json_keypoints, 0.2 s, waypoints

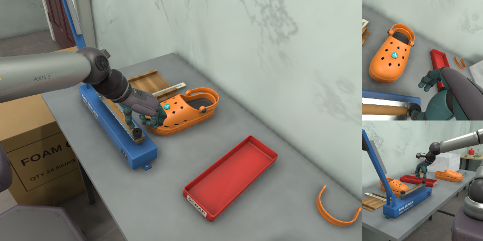R 468 -221 928, 0 1 -100, 88 -48 0, 48, tips 15 16 124, 24 79 126, 6 79 126, -10 40 66, -21 39 60. Camera 144 -644 1468, 54 47 -70, 73 -68 9
{"arm": {"points": [467.8, -221.6, 1048.2, 437.9, -204.7, 928.3, 497.5, -237.0, 928.0], "thumb": [14.7, 16.0, 124.5], "index": [23.8, 78.7, 125.6], "middle": [6.3, 79.0, 125.6], "ring": [-10.0, 40.0, 66.5], "little": [-21.0, 39.2, 59.7]}}

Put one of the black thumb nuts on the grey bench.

{"arm": {"points": [462.8, -220.6, 1048.6, 440.1, -198.4, 928.7, 484.6, -242.1, 928.4], "thumb": [14.7, 17.5, 124.5], "index": [23.8, 75.2, 125.6], "middle": [6.3, 74.9, 125.5], "ring": [-9.8, 39.9, 67.0], "little": [-20.7, 39.4, 59.7]}}
